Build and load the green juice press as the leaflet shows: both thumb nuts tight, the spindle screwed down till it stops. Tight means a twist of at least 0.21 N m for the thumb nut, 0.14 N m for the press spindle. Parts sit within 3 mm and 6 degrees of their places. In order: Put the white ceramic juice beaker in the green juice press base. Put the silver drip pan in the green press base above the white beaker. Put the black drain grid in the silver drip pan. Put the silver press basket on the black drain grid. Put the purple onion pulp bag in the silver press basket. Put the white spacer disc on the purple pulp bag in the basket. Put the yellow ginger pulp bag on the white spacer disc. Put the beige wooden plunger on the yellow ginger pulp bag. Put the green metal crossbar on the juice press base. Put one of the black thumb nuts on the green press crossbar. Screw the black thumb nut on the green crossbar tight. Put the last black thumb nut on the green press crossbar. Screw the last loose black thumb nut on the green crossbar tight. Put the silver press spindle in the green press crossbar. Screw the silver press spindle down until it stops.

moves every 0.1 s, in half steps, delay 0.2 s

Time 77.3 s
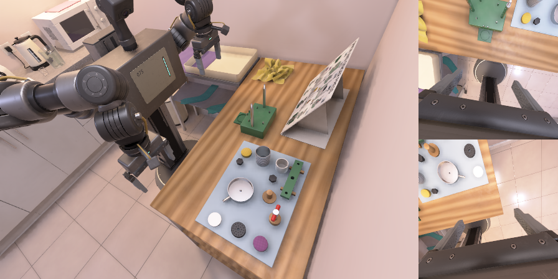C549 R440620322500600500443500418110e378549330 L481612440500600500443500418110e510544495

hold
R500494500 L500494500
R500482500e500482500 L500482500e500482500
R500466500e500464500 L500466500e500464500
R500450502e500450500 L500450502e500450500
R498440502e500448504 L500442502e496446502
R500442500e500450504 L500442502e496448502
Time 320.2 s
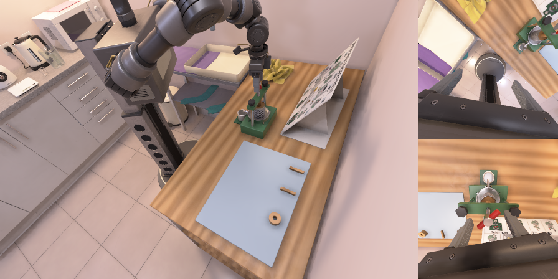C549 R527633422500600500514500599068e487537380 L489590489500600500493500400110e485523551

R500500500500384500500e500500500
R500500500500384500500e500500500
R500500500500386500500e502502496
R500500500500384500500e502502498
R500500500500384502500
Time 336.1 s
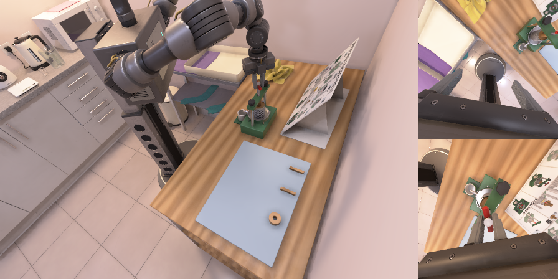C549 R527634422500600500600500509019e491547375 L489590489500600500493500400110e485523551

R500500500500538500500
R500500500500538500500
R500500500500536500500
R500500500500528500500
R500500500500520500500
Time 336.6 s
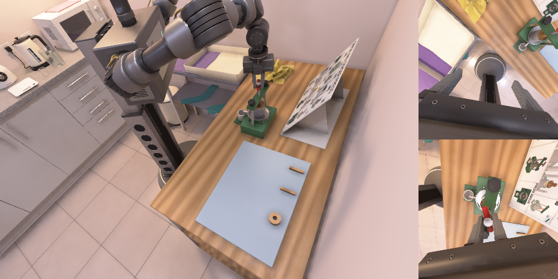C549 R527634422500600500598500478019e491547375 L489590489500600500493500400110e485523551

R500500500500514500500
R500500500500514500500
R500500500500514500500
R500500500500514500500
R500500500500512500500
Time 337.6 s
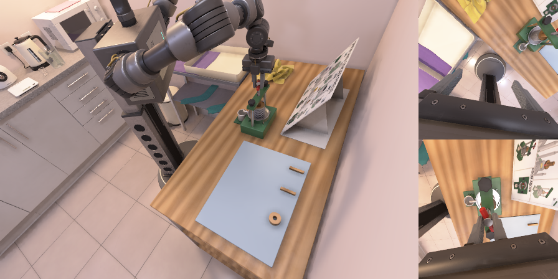C549 R527634422500600500589500454019e492548375 L489590489500600500493500400110e485523551

R500500500500514500500
R500500500500514500500
R500500500500514500500e500496504
R500500500500514500500
R500500500500514500500
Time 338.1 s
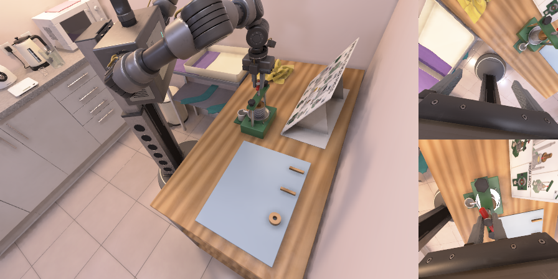C549 R527634422500600500584500445019e491546376 L489590489500600500493500400110e485523551

R500500500500514500500
R500500500500512500500
R500500500500498500500
hold
hold
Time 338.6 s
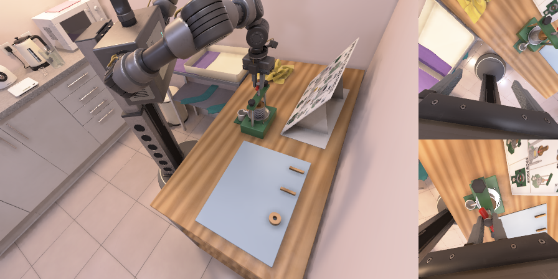C549 R527634422500600500579500438019e491546376 L489590489500600500493500400110e485523551

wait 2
R500500500500498500515
R500500500500498500513
hold
R500500500500500500500
R500494500
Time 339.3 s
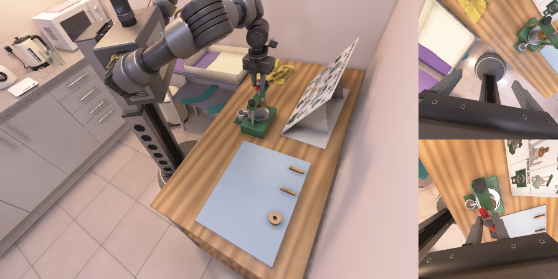C549 R527634422500600500580500440032e491546376 L489590489500600500493500400110e485523551

R498472500
R494448503500500500506
R481422512e471444508
R460416527500500500519e461428515
R432432544e463434515
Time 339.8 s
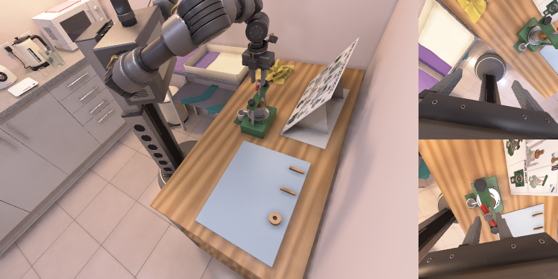C549 R526626423500600500580500440033e488540376 L489590489500600500493500400110e485523551

R409458556500500500517e473456514
R402474560e483472515
R411480556500500502506e488478517
R430484546e492484519
R451490532e495488514
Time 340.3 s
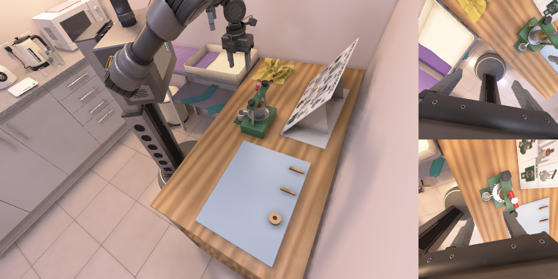C549 R506614435501600500580499440070e482529380 L489590489500600500493500400110e485523551

R475496516
hold
hold
hold
hold
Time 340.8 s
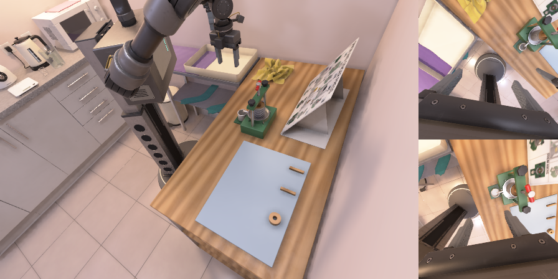C549 R500613440500600500580500440070e481527382 L489590489500600500493500400110e485523551

hold
hold
hold
hold
hold
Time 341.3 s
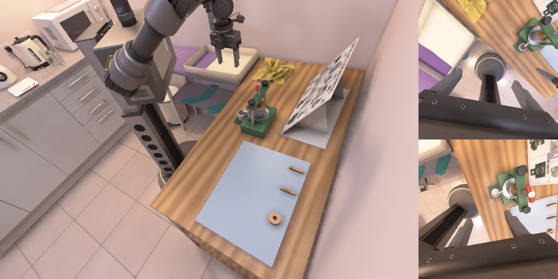C549 R500613440500600500580500440070e481527382 L489590489500600500493500400110e485523551

hold
hold
hold
hold
hold
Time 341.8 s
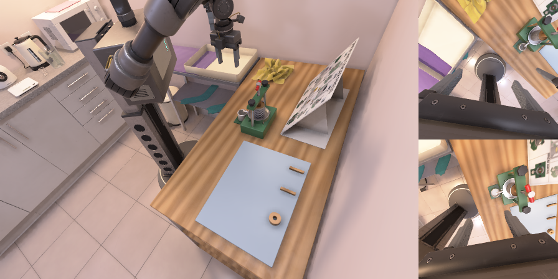C549 R500613440500600500580500440070e481527382 L489590489500600500493500400110e485523551

done
